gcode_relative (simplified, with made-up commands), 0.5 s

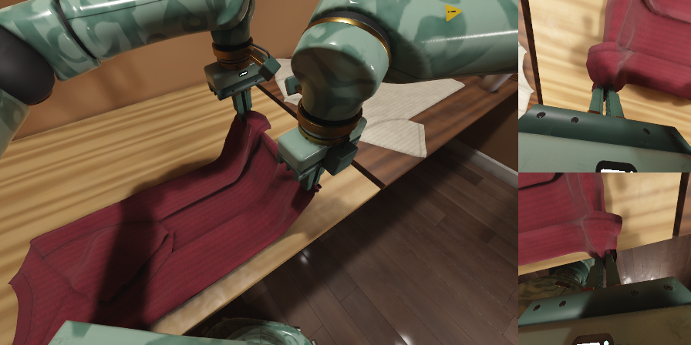R 401 -61 157, 5 -6 -100, 63 -77 8, 7. L 573 80 158, 6 -6 -100, -62 78 -9, 6. Base. Head 6 53. Camera 198 7 437, 60 6 -80, 10 -99 0

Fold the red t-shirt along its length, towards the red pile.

T1 G91 G1 X-33.4 Y42.3 Z50.0 A-3.7 B-3.2 C0.0 S6.8
T2 G91 G1 X-35.1 Y42.2 Z49.2 A-3.5 B-2.9 C0.1 S6.6
